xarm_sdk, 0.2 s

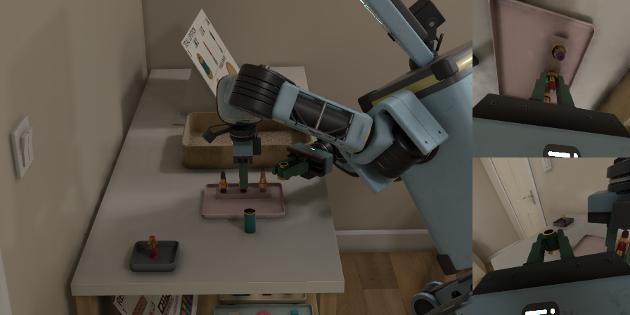R 353 281 114, 15 99 1, 99 -15 0, 25. L 482 265 45, 0 0 -100, 61 -79 0, 20. Base. Camera -614 1663 917, 57 -71 -41, -79 -61 -3
right.set_servo_cartesian([353.1, 281.1, 113.5, -8.5, -89.6, -90.1])
right.set_gripper_position(193)
left.set_servo_cartesian([481.9, 265.5, 45.3, -179.9, 0.1, 37.7])
left.set_gripper_position(157)
base.move(0.0, 0.0, 0.0)

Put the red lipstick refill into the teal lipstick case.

right.set_servo_cartesian([353.2, 281.0, 113.6, 7.5, -89.5, -106.0])
right.set_gripper_position(3)
left.set_servo_cartesian([481.8, 265.5, 45.3, -180.0, 0.1, 37.7])
left.set_gripper_position(1)
base.move(0.1, -0.2, 0.0)
